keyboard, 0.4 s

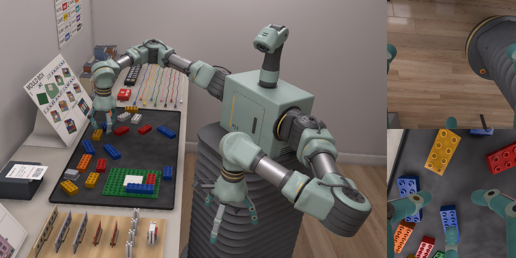R -311 760 1355, 0 100 -1, 100 0 -1, 59, tips 0 -38 147, 33 19 147, -33 19 147. L 143 709 783, 0 100 0, -55 0 83, 142, tips 0 82 147, 71 -41 147, -71 -41 147. Base. Camera 843, 4 48 88, 100 -8 0

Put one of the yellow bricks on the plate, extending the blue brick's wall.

R> a22 f25 w29
